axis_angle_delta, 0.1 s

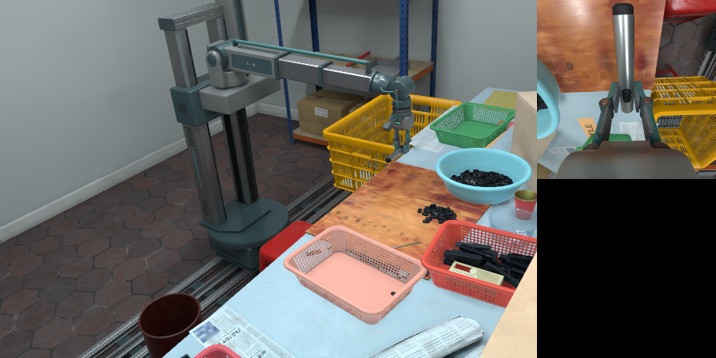R 871 40 823, 0 0 -100, -100 1 0, 22. Base. Camera 1670 -1429 1629, -63 61 -47, 74 66 -12

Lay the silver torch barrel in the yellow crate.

position: -2.9 6.6 0.6; rotation: 0.86 0.48 -0.14 0.2; gripper: 0.0
